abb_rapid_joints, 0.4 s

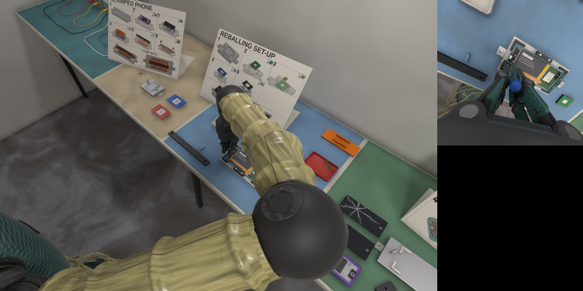R joints 134 47 33 107 -66 -63 -135, 716 -342 96, 0 -1 -100, -10 -99 1, 8. Torso joints 548. Base. Camera 218 -550 856, 52 26 -81, 44 -90 -1
MoveAbsJ [134.3,47.0,32.7,106.6,-66.4,-63.5,-135.1], vmax, fine, tool0;
g_MoveTo 8.3;
Set_torso [548.1];
Set_base [0.0,0.0,0.0];

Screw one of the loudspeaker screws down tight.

MoveAbsJ [135.3,44.5,30.2,106.2,-63.7,-61.4,-117.8], vmax, fine, tool0;
g_MoveTo 6.8;
